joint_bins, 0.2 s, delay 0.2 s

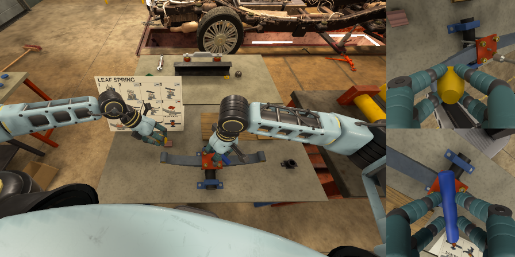R joints 75 28 -88 119 75 -92 -45, 346 -34 289, 0 0 -100, -72 70 0, 12, tips 19 -16 130, 19 12 131, -19 15 130, -19 -13 130. L joints 68 80 -90 128 -88 52 -49, 365 194 267, 6 -47 -88, -2 -88 47, 6, tips 19 11 130, 19 -12 130, -19 -11 130, -19 11 129. Torso joints 892. Base. Head 12 57. Camera 123 15 775, 53 11 -84, 20 -98 0

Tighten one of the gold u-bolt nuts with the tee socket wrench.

133 120 123 123 131 131 49 1 128 128 128 128 128 128 128 128 128 128 128 128 128 128 128 128 128 128 128 0 128 128 128 128 128 128 128 128 128 128 128 128 128 128 128 128 128 128
